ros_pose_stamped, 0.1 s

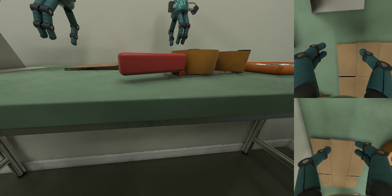R 666 -212 109, 1 1 -100, -99 -10 -1, 60, tips 0 -40 146, 12 38 147, -12 38 147. L 582 205 101, -2 19 -98, 99 -13 -5, 85, tips 0 51 145, 12 -50 147, -12 -50 146. Base. Head -8 22. Camera 180 -13 38, 92 -13 -37, -14 -99 0
right_pose: {position: {x: 0.6664, y: -0.2116, z: 0.1092}, orientation: {x: -0.743, y: 0.670, z: -0.002, w: 0.008}}
right_gripper: {position: 0.0604}
right_thumb: {thumb_x: 0.0000, thumb_y: -0.0395, thumb_z: 0.1455}
right_index: {index_x: 0.0115, index_y: 0.0380, index_z: 0.1468}
right_middle: {middle_x: -0.0115, middle_y: 0.0380, middle_z: 0.1468}
left_pose: {position: {x: 0.5823, y: 0.2053, z: 0.1006}, orientation: {x: -0.750, y: -0.654, z: -0.054, w: 0.079}}
left_gripper: {position: 0.0847}
left_thumb: {thumb_x: 0.0000, thumb_y: 0.0514, thumb_z: 0.1451}
left_index: {index_x: 0.0115, index_y: -0.0504, index_z: 0.1466}
left_middle: {middle_x: -0.0115, middle_y: -0.0503, middle_z: 0.1463}
base: {forward: 0.0000, left: 0.0000, turn_left: 0.000}
head: {pan: -0.139, tilt: 0.384}

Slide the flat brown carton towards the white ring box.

right_pose: {position: {x: 0.6665, y: -0.2119, z: 0.1092}, orientation: {x: -0.743, y: 0.670, z: -0.002, w: 0.008}}
right_gripper: {position: 0.0611}
right_thumb: {thumb_x: 0.0000, thumb_y: -0.0393, thumb_z: 0.1455}
right_index: {index_x: 0.0115, index_y: 0.0383, index_z: 0.1468}
right_middle: {middle_x: -0.0115, middle_y: 0.0384, middle_z: 0.1468}
left_pose: {position: {x: 0.6345, y: 0.2122, z: 0.0954}, orientation: {x: -0.752, y: -0.649, z: -0.072, w: 0.088}}
left_gripper: {position: 0.0849}
left_thumb: {thumb_x: 0.0000, thumb_y: 0.0518, thumb_z: 0.1449}
left_index: {index_x: 0.0115, index_y: -0.0510, index_z: 0.1465}
left_middle: {middle_x: -0.0115, middle_y: -0.0503, middle_z: 0.1462}
base: {forward: 0.0001, left: -0.0001, turn_left: 0.000}
